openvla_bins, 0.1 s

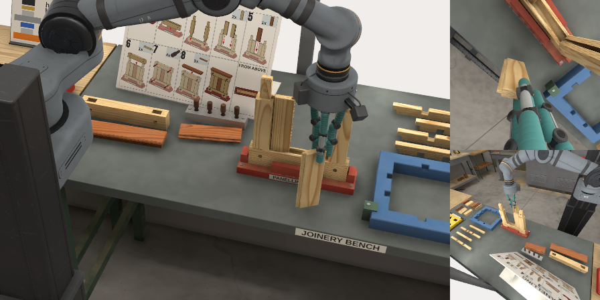R 203 4 1468, -1 76 65, 26 -62 74, 16. Base. Camera 1914, 3 -77 -64

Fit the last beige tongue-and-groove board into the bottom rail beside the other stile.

128 128 128 128 128 128 0 128 128 128
